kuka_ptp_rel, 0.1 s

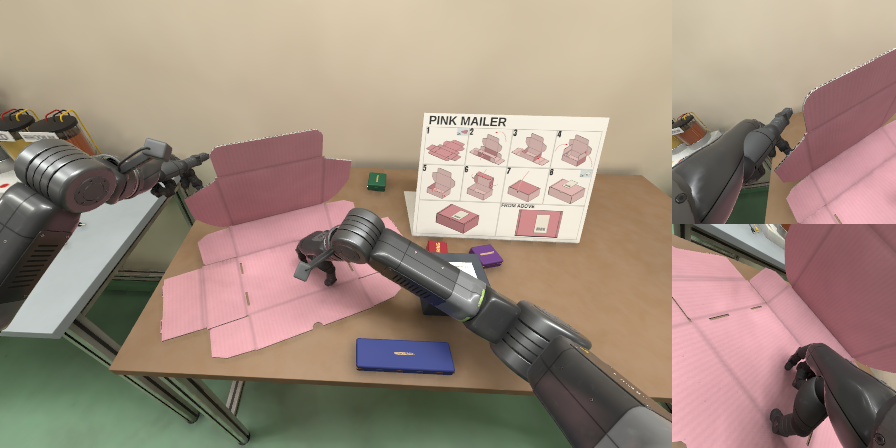R joints 52 15 -60 96 37 -73 23, 481 47 14, 1 1 -100, 75 66 1, 40, tips 11 10 120, 15 88 122, 6 44 74, -10 40 66, -22 39 60. L joints 43 51 -22 114 45 -77 52, 537 280 190, 27 -29 -92, -95 -22 -21, 0, tips 65 -96 80, 24 -63 127, 5 -67 102, -9 -33 67, -22 -33 62. Torso joints 307. Base. Head 0 42. Camera 88 2 543, 72 0 -69, 0 -100 0

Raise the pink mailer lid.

R: GRIP(44.5)
R: SET_thumb({thumb_x 0.0, thumb_y -0.9, thumb_z 0.7})
L: PTP_REL {A1 -0.17, A2 0.06, A3 0.06, A4 0.09, A5 -0.02, A6 0.26, A7 -0.10}
